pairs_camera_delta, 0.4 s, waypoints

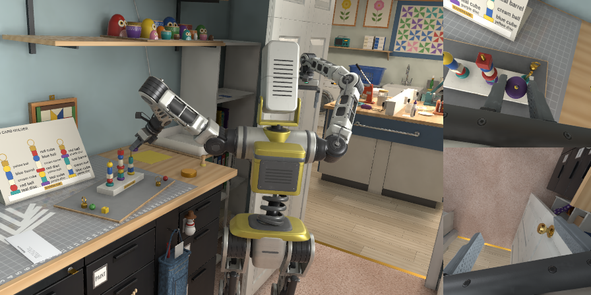R 384 -204 1913, -7 96 29, -100 -7 -1, 110. L -388 -2 1801, -68 61 41, 33 -24 91, 32. Base. Camera 719, 7 -96 -29

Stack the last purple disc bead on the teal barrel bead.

R: position x=+1 y=+1 z=+0 rotation rx=+0.0 ry=+0.0 rz=+0.0 | L: position x=+4 y=-15 z=+18 rotation rx=+0.4 ry=+0.4 rz=+0.3 grip=-10 | base forward=+0 left=+0 turn_left=+0.0
